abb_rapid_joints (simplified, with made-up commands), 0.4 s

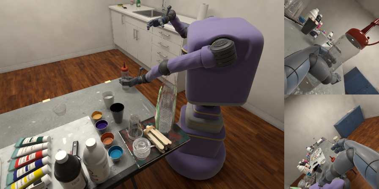R joints 51 53 -21 133 -102 56 -86, 450 -132 1146, -6 96 -28, 99 2 -14, 83, tips 17 -11 104, 26 92 107, 7 92 107. L joints 71 -15 -135 37 -164 93 43, 648 83 816, 100 -1 0, -1 -100 0, 30, tips 17 -8 106, 26 -53 107, 7 -53 107. Torso joints 294. Camera 293 1022 1439, 17 -78 -61, -98 -21 1
T_ROB_R: MoveAbsJ [51.1,53.0,-21.5,133.2,-101.8,55.6,-85.7], v10, fine, tool0;
T_ROB_R: g_MoveTo 82.6;
T_ROB_R: Set_thumb [16.7,-10.8,104.2];
T_ROB_R: Set_index [26.3,91.7,106.6];
T_ROB_R: Set_middle [7.2,91.7,106.6];
T_ROB_L: MoveAbsJ [71.0,-14.9,-135.0,37.1,-163.9,92.9,43.1], v10, fine, tool0;
T_ROB_L: g_MoveTo 29.8;
T_ROB_L: Set_thumb [17.0,-7.9,105.6];
T_ROB_L: Set_index [26.3,-53.4,107.2];
T_ROB_L: Set_middle [7.2,-53.4,107.2];
Set_torso [293.7];

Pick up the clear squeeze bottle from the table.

T_ROB_L: g_MoveTo 0.0;
T_ROB_L: Set_thumb [23.2,-62.8,80.5];
T_ROB_L: Set_index [26.3,-19.7,83.3];
T_ROB_L: Set_middle [7.2,-32.7,96.3];
